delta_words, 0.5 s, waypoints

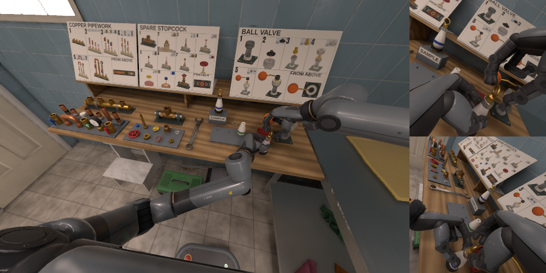R 264 374 381, -4 100 5, -55 -6 83, 27, tips 17 25 124, 25 69 125, 6 68 125, -13 40 67. L 257 443 384, 89 38 25, 27 0 -96, 21, tips 17 -27 124, 25 -63 125, 6 -66 124, -14 -43 57. Camera 514, 0 73 69, 100 0 0

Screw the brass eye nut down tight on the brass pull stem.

R down 5 ccw 41 open 1t500500500i500501500m500500500r500500500 L down 4 away 1 tipaway 0 close 15t502472491i499516494m500513495r500500500
